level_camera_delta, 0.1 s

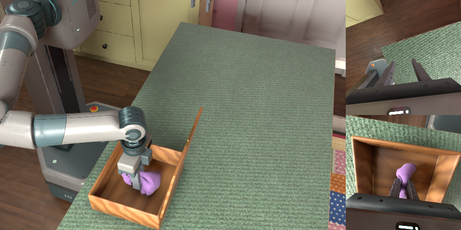R -102 924 614, 0 100 0, 33 0 94, 18. L 120 802 1439, 0 100 0, 89 0 -46, 60. Base. Camera 945, 0 72 70, 100 0 0

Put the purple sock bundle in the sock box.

R500501499500499500533 L500500500 B500500500
